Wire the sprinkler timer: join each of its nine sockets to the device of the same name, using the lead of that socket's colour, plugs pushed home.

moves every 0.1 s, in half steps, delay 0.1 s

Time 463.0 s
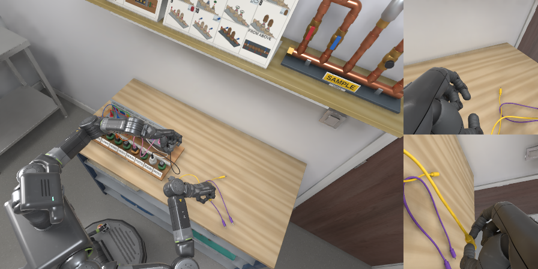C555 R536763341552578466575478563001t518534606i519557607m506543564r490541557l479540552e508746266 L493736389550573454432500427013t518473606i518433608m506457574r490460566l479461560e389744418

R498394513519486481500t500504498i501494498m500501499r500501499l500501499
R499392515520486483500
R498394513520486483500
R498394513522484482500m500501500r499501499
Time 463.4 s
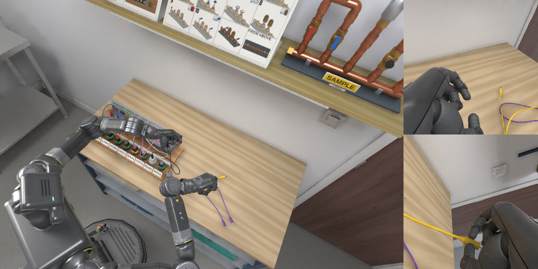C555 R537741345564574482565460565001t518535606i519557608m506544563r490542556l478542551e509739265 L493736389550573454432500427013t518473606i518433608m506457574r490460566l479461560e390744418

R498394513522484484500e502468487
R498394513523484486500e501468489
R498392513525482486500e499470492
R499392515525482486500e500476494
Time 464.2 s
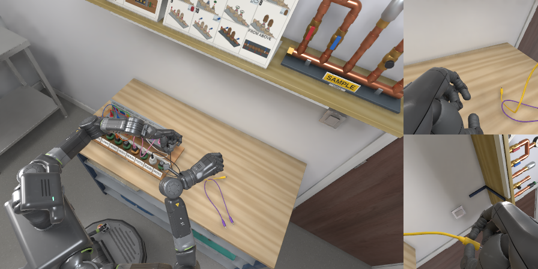C555 R538697352577559523538428559001t518534606i518556608m506545563r489543556l478542551e509727261 L493736389550573454432500426013t518473606i518433608m506457574r490460566l479461560e390744418

R500410513528478491500t500506497i501493496
R502418512529476492500t500507496i501492495
R502428512527476493500t501509496i502491495
R501430510528478495500t501510495i502490494e500498500
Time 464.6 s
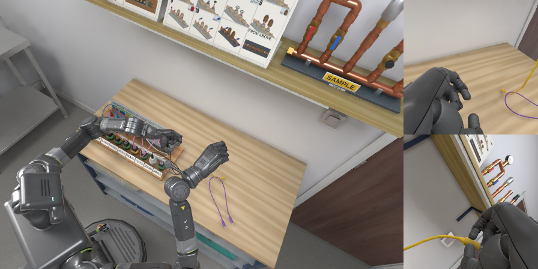C555 R538679356575548546525416548001t517534606i518556608m506545563r489543556l478542551e509725262 L493736389550573454432500427013t518473606i518433608m506457574r490460566l479461560e389744418

R501426510526478496500e499492504
R501416508524478496500e498486513
R501408510522480497500t501507496i502493496r500501500e496478520
R501400508520482498500t500505497i501495497e493464530 L508498497
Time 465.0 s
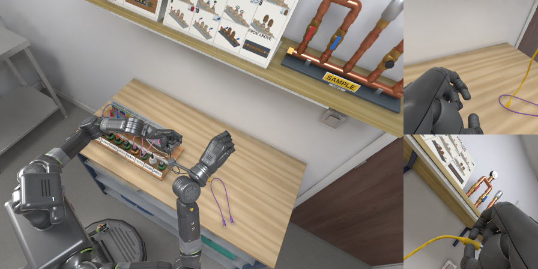C555 R539663359567536564516408536001t517534606i519556608m506545563r489543556l478542551e508724263 L493736389550573454432500426013t518473606i518433608m506457574r490460566l479461560e390744418

R499396509520484498500t500506497i501494496e490456528 L523498492500502500500
R499392509521484499500t501507496i501492495e486450534 L546498481e542488480
R501396508519484500500t501509496i502491495 L563500467e556484471
R500400506516484499500t501510495i502490494 L569496454500500500500
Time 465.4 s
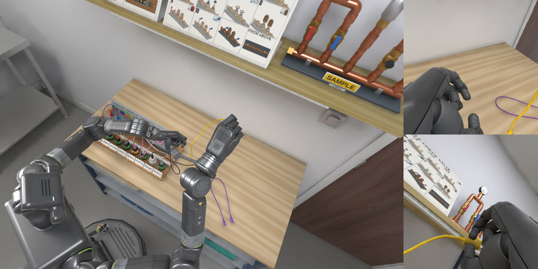C555 R540641362559526576512404524001t518534606i519556608m506545563r490543556l478542551e506715269 L500736386550573453431500427013t518473606i518433608m506457574r490460566l479461560e394743416

R499414504515486499500t501511494i502489493 L566500445
R497434503513488500500t501512494i502488493 L551496451
R496456501508492499500 L535496465
R496476501 L517496482
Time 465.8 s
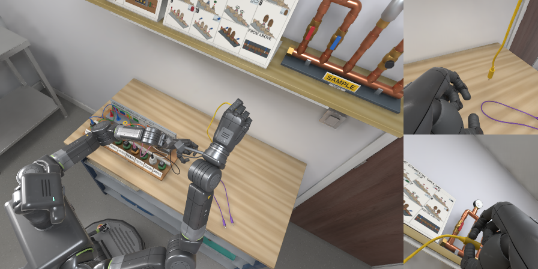C555 R540625363551519584510402516001t518535606i519556608m506545563r490543556l478542551e502705275 L513736376549573453431499427013t518473606i518433608m506457574r490460566l479461560e406740408

R494490502502500499500
hold
hold
hold
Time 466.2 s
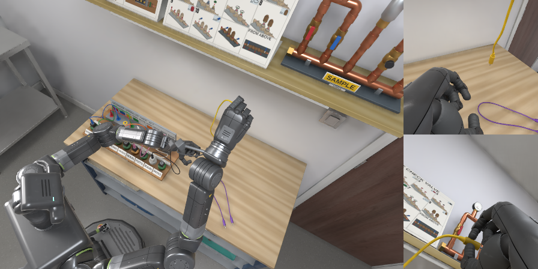C555 R540623363551518584510402515001t518535606i519556608m506545563r490543556l478542551e502703276 L514736375549573453431500427013t518473606i518433608m506457574r490460566l479461560e409739406

hold
hold
R494498502
hold
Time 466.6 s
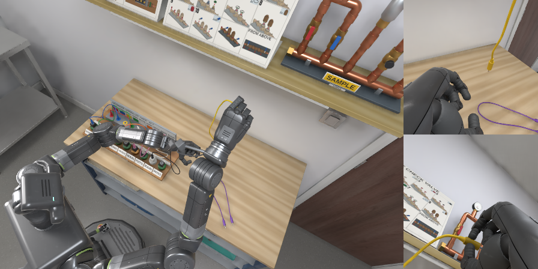C555 R540624363551518584510402515001t518535606i519556608m506545563r490543556l478542551e502703276 L514736375549573453431500427013t518473606i518433608m506457574r490460566l479461560e409739406

hold
hold
hold
hold
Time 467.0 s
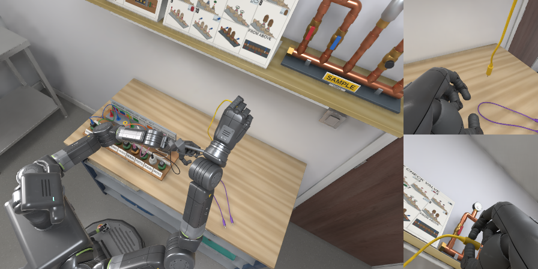C555 R540624363551518584510402515001t518535606i519556608m506545563r490543556l478542551e502703276 L514736375549573453431500427013t518473606i518433608m506457574r490460566l479461560e409739406

hold
hold
hold
hold
